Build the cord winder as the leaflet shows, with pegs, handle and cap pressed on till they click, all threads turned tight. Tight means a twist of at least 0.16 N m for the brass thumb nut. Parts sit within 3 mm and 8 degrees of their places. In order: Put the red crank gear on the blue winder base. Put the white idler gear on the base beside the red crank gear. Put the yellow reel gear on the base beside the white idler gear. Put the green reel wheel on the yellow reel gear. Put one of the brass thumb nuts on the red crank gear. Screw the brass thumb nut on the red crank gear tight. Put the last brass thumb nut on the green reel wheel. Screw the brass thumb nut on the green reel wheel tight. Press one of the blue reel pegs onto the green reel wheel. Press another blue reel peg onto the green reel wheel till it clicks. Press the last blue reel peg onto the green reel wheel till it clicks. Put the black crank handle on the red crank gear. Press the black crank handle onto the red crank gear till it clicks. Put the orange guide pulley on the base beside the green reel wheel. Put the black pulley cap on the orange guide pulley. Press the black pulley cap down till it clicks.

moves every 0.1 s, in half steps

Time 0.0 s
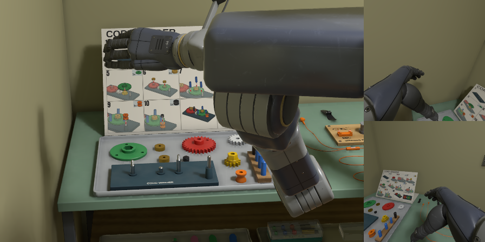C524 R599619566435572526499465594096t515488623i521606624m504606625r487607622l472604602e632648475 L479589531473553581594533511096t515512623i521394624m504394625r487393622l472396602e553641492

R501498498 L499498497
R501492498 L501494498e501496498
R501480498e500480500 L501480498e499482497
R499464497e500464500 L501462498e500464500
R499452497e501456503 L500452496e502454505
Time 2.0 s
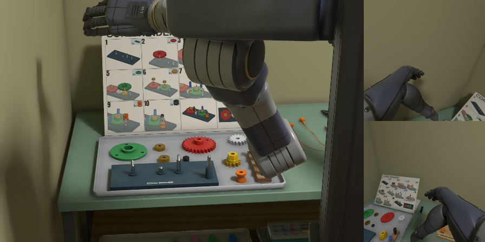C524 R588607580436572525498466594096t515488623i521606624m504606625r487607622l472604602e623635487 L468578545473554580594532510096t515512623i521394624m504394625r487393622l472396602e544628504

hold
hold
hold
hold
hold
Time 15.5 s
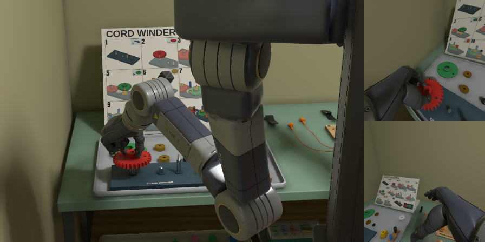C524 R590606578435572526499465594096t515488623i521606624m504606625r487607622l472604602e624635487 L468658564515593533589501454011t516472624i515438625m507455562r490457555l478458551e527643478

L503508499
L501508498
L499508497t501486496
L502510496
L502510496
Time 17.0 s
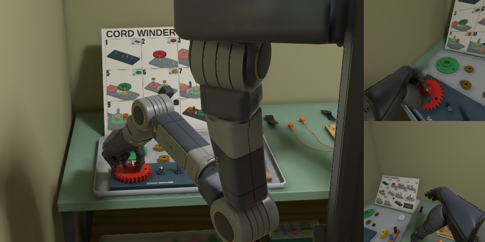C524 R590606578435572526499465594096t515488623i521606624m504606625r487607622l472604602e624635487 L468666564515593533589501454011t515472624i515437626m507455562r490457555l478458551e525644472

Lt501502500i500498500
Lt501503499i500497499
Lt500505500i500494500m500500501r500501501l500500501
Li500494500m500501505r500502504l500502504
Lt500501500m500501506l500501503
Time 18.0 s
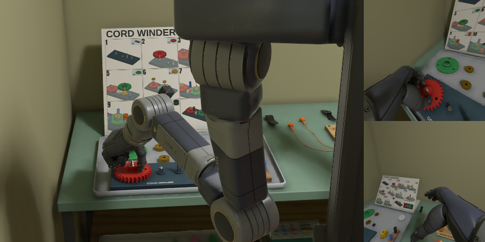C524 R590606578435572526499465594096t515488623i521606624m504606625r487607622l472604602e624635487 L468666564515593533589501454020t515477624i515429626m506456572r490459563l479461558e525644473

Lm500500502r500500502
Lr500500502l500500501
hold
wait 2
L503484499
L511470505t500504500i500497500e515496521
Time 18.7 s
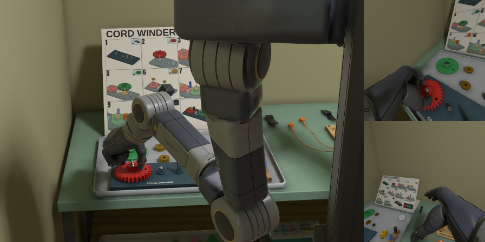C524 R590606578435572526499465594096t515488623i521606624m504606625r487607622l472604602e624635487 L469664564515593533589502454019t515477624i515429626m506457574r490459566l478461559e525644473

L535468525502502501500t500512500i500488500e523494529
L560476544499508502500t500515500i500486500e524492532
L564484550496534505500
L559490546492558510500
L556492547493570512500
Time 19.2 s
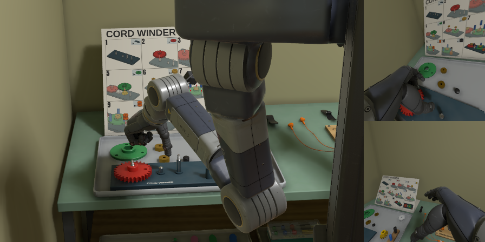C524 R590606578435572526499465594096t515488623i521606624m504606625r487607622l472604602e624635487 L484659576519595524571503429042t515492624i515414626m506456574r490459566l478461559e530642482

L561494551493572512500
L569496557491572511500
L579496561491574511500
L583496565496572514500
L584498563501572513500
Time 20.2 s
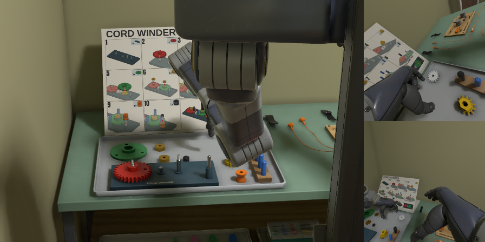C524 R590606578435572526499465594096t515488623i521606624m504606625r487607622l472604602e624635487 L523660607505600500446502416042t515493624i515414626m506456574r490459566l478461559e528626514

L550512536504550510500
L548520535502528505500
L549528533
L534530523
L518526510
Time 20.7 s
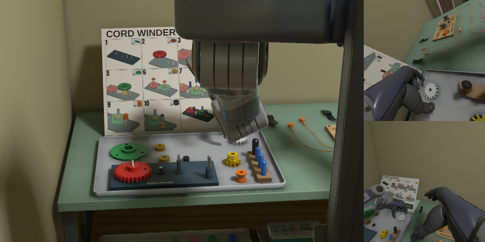C524 R590606578435572526499465594096t515488623i521606624m504606625r487607622l472604602e624635486 L534667615501600500431500427042t515493624i515414626m506456574r490459566l478461559e526618523

L506516502503500499500
L503506499
hold
hold
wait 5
L501500498
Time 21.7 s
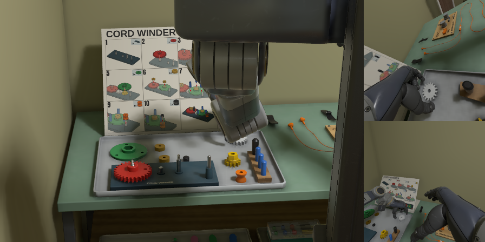C524 R590606578435572526499465594096t515488623i521606624m504606625r487607622l472604602e624635486 L535669616501600501431501427042t515493624i515414626m506456574r490459566l478461559e526618523

L503500499
L503502499
L503506499
L502508496t500497500i500501500
L499510497t500491500i500507500m500500498r500500499l501499499
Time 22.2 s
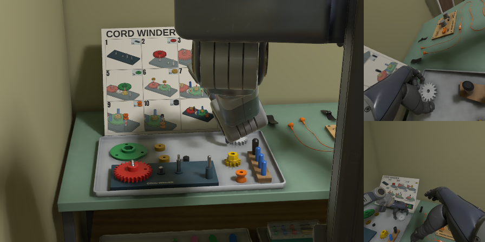C524 R590606578435572526499465594096t515488623i521606624m504606625r487607622l472604602e624635486 L535671616501600501431501427040t515491624i515415626m506456574r490459566l478461559e526618523

L499510497t500495500i500504500m501500500r500500501l501500500
L501508498t500496500i500504500m500500501
L502506496t500497500i500505500m500500501l500500501
hold
Lt500497500i500505500
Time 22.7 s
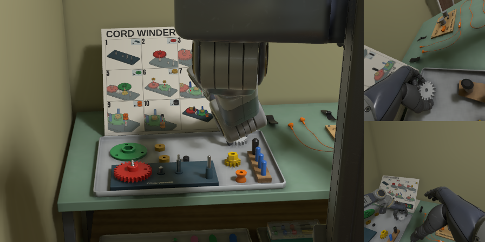C524 R590606578435572526499465594096t515488623i521606624m504606625r487607622l472604602e624635486 L535673616501600501431501427030t515485625i515423626m506456574r490459566l479461560e526618523

hold
L501500498t501491499i501509499m500500498r500500498l500500498
Lt501484498i501515497m500500497r500500497
Lt501482497i501517496m500500497r500500497l501500497
Lt501480496i501518496m500500497r500500497
Li502517497m500500497r500500497l501499497
Lt501481497m500500497r500500497
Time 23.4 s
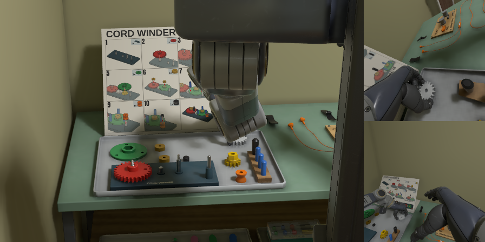C524 R590606578435572526499465594096t515488623i521606624m504606625r487607622l472604602e624635486 L535673616501600501431501427027t515483624i514426625m506456570r490459562l479461556e526618523

Lt501482497m500500497r500500497l500500498
Lm500500497r500499497l500500498
hold
L499490497m500500497r500499497l500499498
L500476496
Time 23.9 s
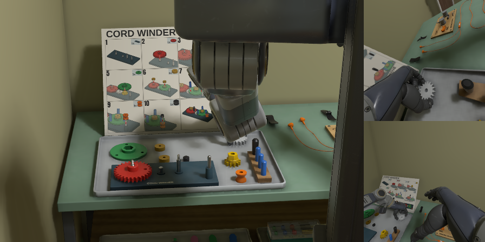C524 R590606578435572526499465594096t515488623i521606624m504606625r487607622l472604602e624635486 L535673616501600500431501427027t515483624i515425626m506456565r490459558l479460553e526618523

L497454492
L490428487m500499498r500499499l500499499
L476414475500496500500
L459420457500490500500
L445442440500484500500
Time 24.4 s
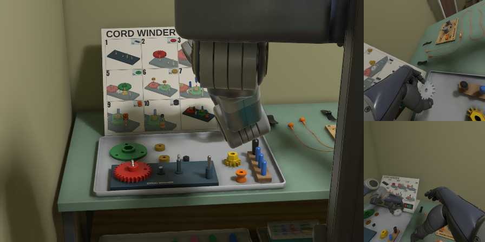C524 R590606578435572526499465594096t515488623i521606624m504606625r487607622l472604602e624635486 L530655611501600501434502425028t515483624i515425626m506455562r490458556l478458551e527621520

L433464431498480499500e501534466
L427484424497480501500e498534462
L424494423497480501500
L424500423497480501500
L424502423498480499500
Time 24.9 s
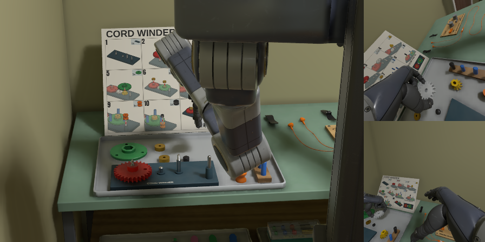C524 R590606578435572526499465594096t515488623i521606624m504606625r487607622l472604602e624635487 L510650591500600501449501414028t515483624i515425626m506455562r490458556l478458551e526631509

L424502423498480499500
L426504424498480499500
L430512428497480501500
L436524435497480501500
L449538446500484500500
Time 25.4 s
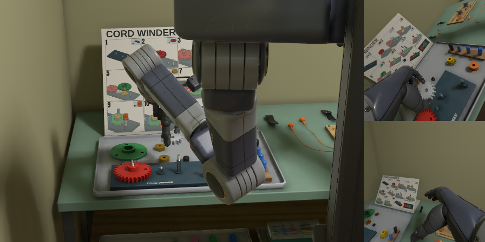C524 R590606578435572526499465594096t515488623i521606624m504606625r487607622l472604602e624635487 L491653572500600500467500406028t515483624i515425626m506455562r490458556l478458551e522638497

L463552463
L479552478
L492540488
L498524495499500502500
L501512498
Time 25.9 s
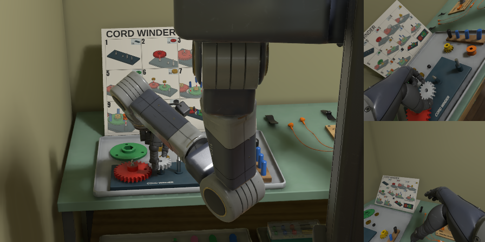C524 R590606578435572526499465594096t515488623i521606624m504606625r487607622l472604602e624635487 L485665566500600500470500405028t515483624i515425626m506455562r490458556l478458551e521641489

hold
hold
L501498498
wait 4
Lt500482497r499499499
hold
hold
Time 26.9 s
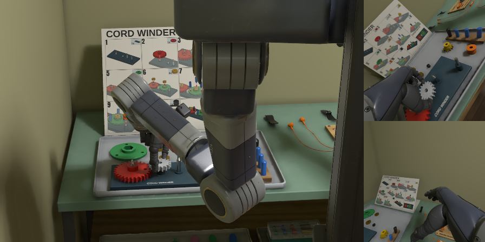C524 R590606578435572526499465594096t515488623i521606624m504606625r487607622l472604602e624635487 L485665566500600500470500405028t514483624i515425626m506455562r490457556l478458551e521641489

L501498498501498498500
L503500499503496499500
L503504499503496499500
L503506499
L501508498
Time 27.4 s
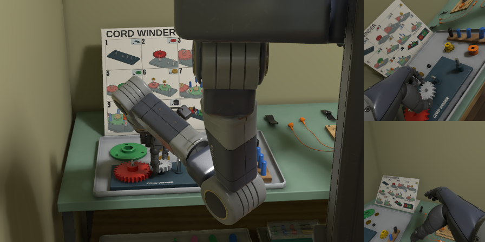C524 R590606578435572526499465594096t515488623i521606624m504606625r487607622l472604602e624635487 L486666567501600501472502404028t514483624i515425626m506455562r489457556l478458551e521641488

L502510496
L501514498
L501510498
L501506498t501491499i501509499
Lt499500500i500501500
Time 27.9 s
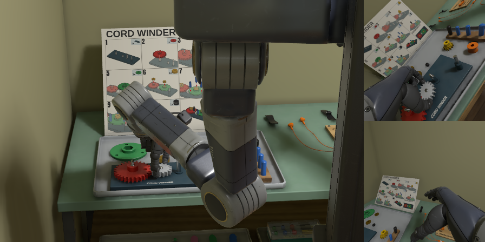C524 R590606578435572526499465594096t515488623i521606624m504606625r487607622l472604602e624635487 L486669567501600501472502404028t514484624i515425626m506455562r489457556l478458551e521642486

Lt500501500i500499500
Lt500502500i500498500
Lt500503500i500497500
Lt500507500i500492500m500501503r500501502l500501501
Lt501506500m500501507r501503503l500500503
Lt501502500i500496500m500501509r500501505l500501503
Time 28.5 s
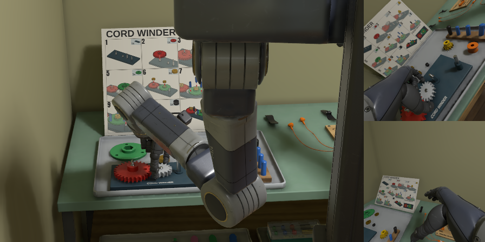C524 R590606578435572526499465594096t515488623i521606624m504606625r487607622l472604602e624635487 L486669567501600501472501404040t514491624i515416626m506456567r490459558l478459553e521642486

Lr500501503l501502506
Li500501500m500500505r500499505
Lr500501505l500500503
Lr500501504l500500502
Lr500500502
Lr500500501
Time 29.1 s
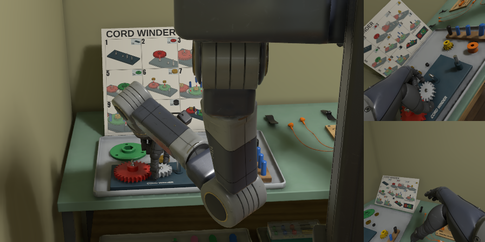C524 R590606578435572526499465594096t515488623i521606624m504606625r487607622l472604602e624635487 L486669567501600501472501404038t515490624i515417626m506457574r490460566l479461560e521642486

Ll501500501
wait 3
L501482498
L504464500t500496500i500503500e507494520
L521444507t500489500i500510500
L544434514501500503500t500489500i500511500
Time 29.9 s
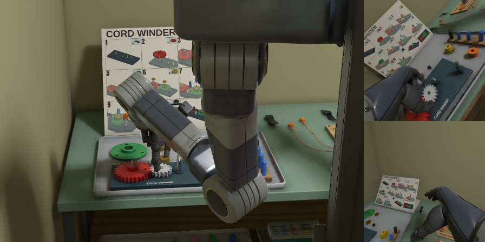C524 R590606578435572526499465594096t515488623i521606624m504606625r487607622l472604602e624635487 L487662567501600501472502404032t515486625i515420626m506457574r490460566l479461560e522641489

L572444524505504513500t500498500i500502500
L594464530507506525500t501492499i501508499m500500499r500500499l500500498
L603482534508506527500t500497500i500503500m500500501r500500501l500501500
L604496537509506525500t500501500m500500501r500500501l500500501
L602508536511506526500t500501500r500500501l500500501
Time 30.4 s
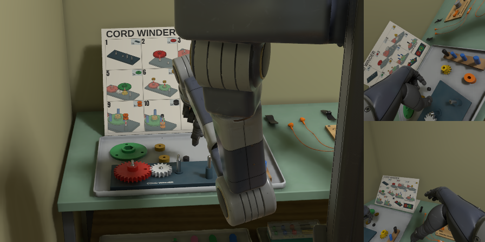C524 R590606578435572526499465594096t515488623i521606624m504606625r487607622l472604602e624635487 L511654576482598508467502406020t515478624i515429626m506457574r490460566l479461560e527642485

L595520531511506526500
L577532523508504516500t500498500
L555538519504502506500
L530538510
L514532504502500501500
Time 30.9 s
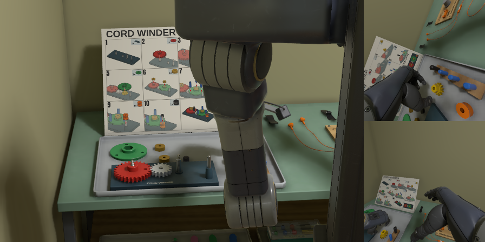C524 R590606578435572526499465594096t515488623i521606624m504606625r487607622l472604602e624635487 L529662583469594514464502407020t515478624i515429626m506457574r490460567l478461560e528642481

L504520500
hold
L499500497
hold
hold
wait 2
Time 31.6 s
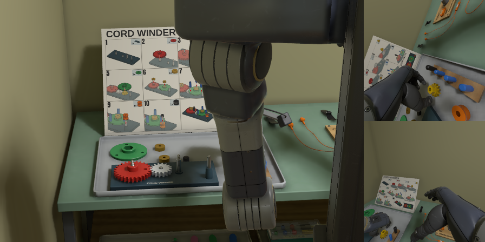C524 R590606578435572526499465594096t515488623i521606624m504606625r487607622l472604602e624635487 L529665583469594514464503407020t515478624i515429626m506457574r490460567l478461560e528643480

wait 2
L500498500
L503500503
L504502502
L503506499
L501508498
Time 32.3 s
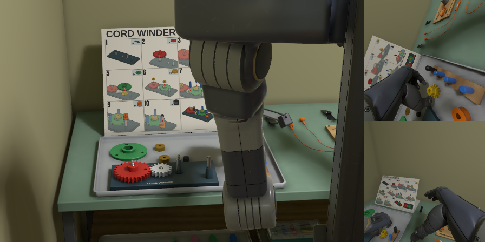C524 R590606578435572526499465594096t515488623i521606624m504606625r487607622l472604602e624635487 L530666584469594514464503407020t515478624i515429626m506457574r490460567l478461560e528643480

L499508497
L499508497t500498500i500504499r500500499
L501508498t501492499i501510498m500500498r500500498l500500498
L501508498t500495500i500506500m499500500r500500499l501500500
L501508498t500496500i500503500
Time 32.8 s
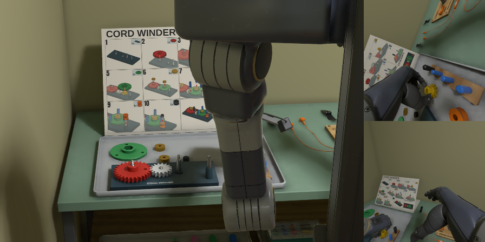C524 R590606578435572526499465594096t515488623i521606624m504606625r487607622l472604602e624635487 L530668584469594514464503407011t516472624i516435625m506457574r490460565l479461559e527643480

L499506497t499498501i499502501m500500501r500500501l500500501
Lt500497500i500504500
Lt500496500i500505500
Lt500496499i500505499
Lt501488496i502511496m500500498r500500498l501500498
Lt502481494i503518493m500500497r500500497
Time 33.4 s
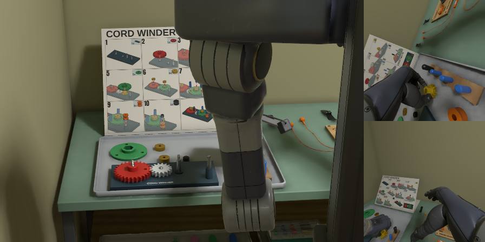C524 R590606578435572526499465594096t515488623i521606624m504606625r487607622l472604602e624635487 L530669584469594514464503407008t515470624i515438626m506457574r490460566l479461559e527643479

Lt502479493i503519493m500500497r500500497l501500497
Li503519493m500500497r500500497
Lm500500497r500500497l501500497
Lm500500497r500500497
Lm500500497r500500497l500500498
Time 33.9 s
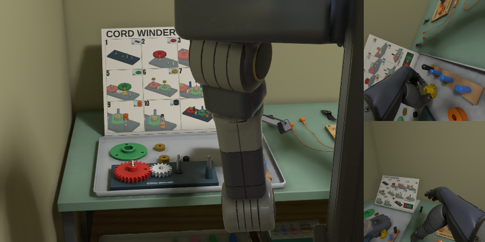C524 R590606578435572526499465594096t515488623i521606624m504606625r487607622l472604602e624635487 L530669584469594514464503407007t515470624i515438625m506456568r490460560l479461555e527643479

Lm500500497r500500497l500500498
hold
L500492500m500500497r500499498l500499498
L500478500
L493456495
L481432488m500499498r499499499l500499499
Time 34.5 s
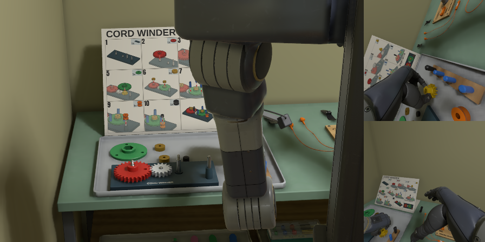C524 R590606578435572526499465594096t515488623i521606624m504606625r487607622l472604602e624635487 L529664584469594514464503407007t515470624i515438625m507456564r490459557l479460552e528643481

L462428478500502500500
L438440466500506500500
L420460458500510500500r500498499l500499499
L411480454499510502500
L413496455499508502500
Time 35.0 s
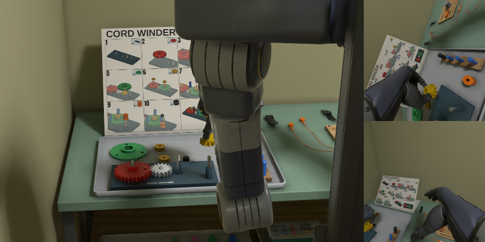C524 R590606578435572526499465594096t515488623i521606624m504606625r487607622l472604602e624635487 L512651575470594517459503409008t515470624i515438625m507455563r490457556l478458551e525643480

L419504455498508499500
L435506464498506499500
L459508479
L479508487
L492504492
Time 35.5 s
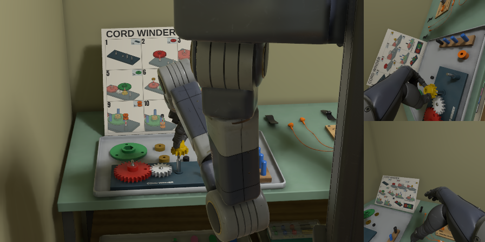C524 R590606578435572526499465594096t515488623i521606624m504606625r487607622l472604602e624635487 L497653567471594517455502411008t515470624i515438625m507455563r490457556l478458551e522644476

L497500497
hold
hold
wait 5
L501500498
L501500498502502501500
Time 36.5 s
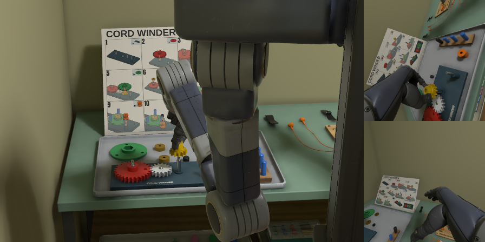C524 R590606578435572526499465594096t515488623i521606624m504606625r487607622l472604602e624635487 L497653567470594517455502411008t515470624i515438625m507455563r490457556l478458551e522644476

L502504496
L502506496
L501510498
L501510498
L501510498
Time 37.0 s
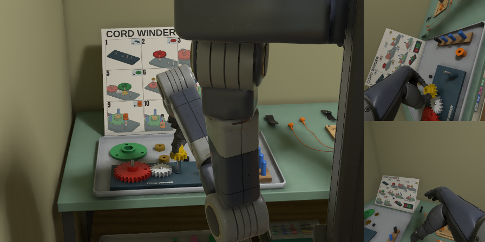C524 R590606578435572526499465594096t515488623i521606624m504606625r487607622l472604602e624635487 L497656567470594518454502411008t515470624i515438625m507455563r490457556l478458551e522644474

L501510498
L501510498
L501510498
L501510498
L501510498
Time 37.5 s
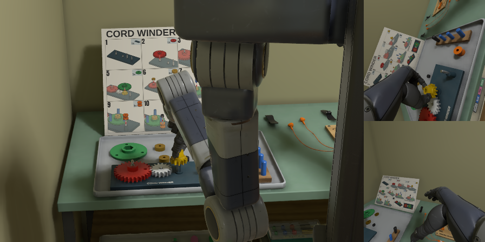C524 R590606578435572526499465594096t515488623i521606624m504606625r487607622l472604602e624635487 L497659567470594518454502411008t515470624i515438625m507455563r490457556l478458551e521645472

L501510498
L501510498
L501510498
L501510498
L501510498
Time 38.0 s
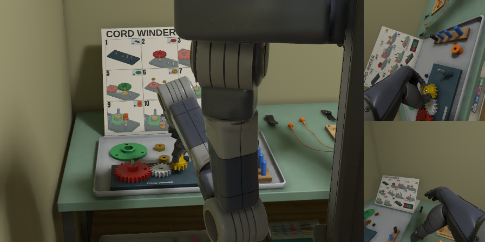C524 R590606578435572526499465594096t515488623i521606624m504606625r487607622l472604602e624635487 L497662567470594518454502411008t515470624i515438625m507455563r490457556l478458551e521645471

L501510498
L501510498
L501510498
L501508498t501490497i502510497
Lt500501500i500501500
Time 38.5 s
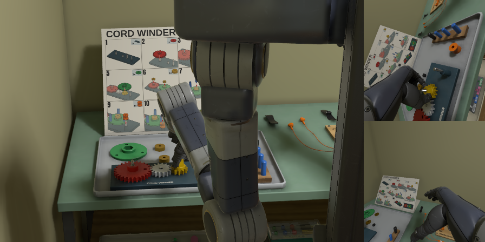C524 R590606578435572526499465594096t515488623i521606624m504606625r487607622l472604602e624635487 L497665567470594518454502411008t515470624i516438625m507455563r490457556l478458551e520645469

Lt500501500i500499500
Lt500502500i499497500
Lt500503500i500496500
Lt500503500i500496500
Li500497500m500500502r500501501l500501501
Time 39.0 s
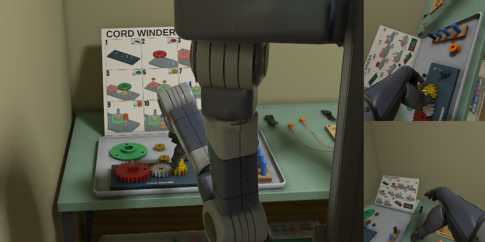C524 R590606578435572526499465594096t515488623i521606624m504606625r487607622l472604602e624635487 L497665567470594518454502411015t515474624i515433625m507455563r490457556l478458551e520645469

Li500498500m500501506r500501502
Lr500502506l501502505
Li500499500m500499505r500501504l501501504
Lm500499504l501502504
Lr500502503l500501504
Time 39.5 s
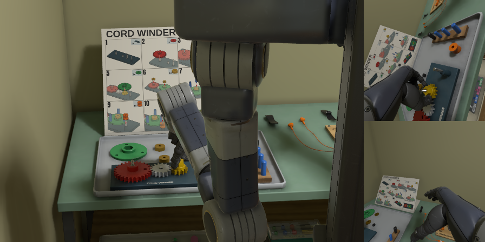C524 R590606578435572526499465594096t515488623i521606624m504606625r487607622l472604602e624635487 L497665567470594518454502411017t515475624i515431625m507455571r490459561l479461556e520645469

Lr500502503l500500504
Lm499500502r500501503
hold
Lr500499501
Lm500501501r500499501
Lr500499501
Lm500501501
Lm500500501r500500501
hold
L501496498
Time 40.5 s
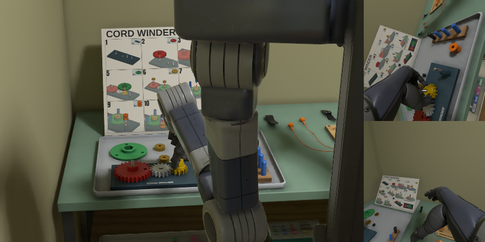C524 R590606578435572526499465594096t515488623i521606624m504606625r487607622l472604602e624635487 L497665567470594518454502411016t515475624i515431625m506457574r490460566l478461559e520645469

L501490498
L501486498
L499486497
L499490497
hold
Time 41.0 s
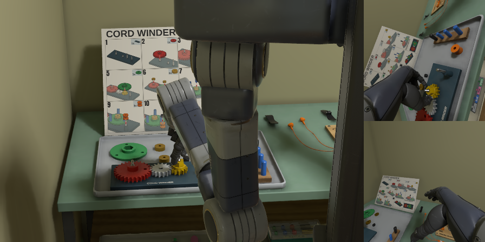C524 R590606578435572526499465594096t515488623i521606624m504606625r487607622l472604602e624635487 L497662567470594518454502411016t515475624i515431625m506457574r490460566l478461559e521645470

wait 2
Lt500501500i499498500
Lt500509502i499489502
Lt500522502i499477501
Lt500531499i500470498
Lt501528497i501476497
